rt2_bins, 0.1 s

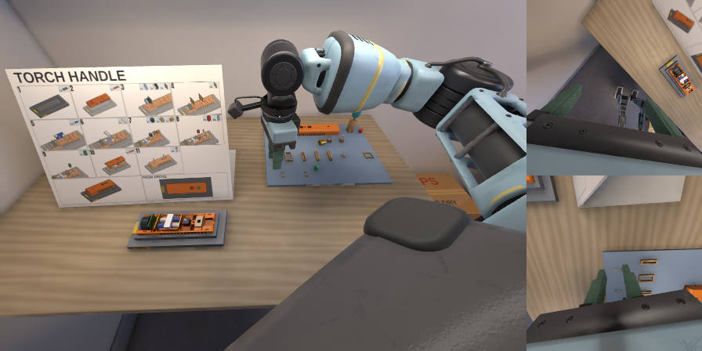R 494 -267 79, 0 1 -100, 93 -36 0, 29. L 469 289 265, 0 0 -100, 0 -100 0, 110. Base. Head -34 48. Camera 219 -44 411, 55 -38 -74, -56 -83 0

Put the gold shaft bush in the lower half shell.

0 132 102 128 128 129 135 188 128 128 128 128 128 128 0 128 128 128 128 128
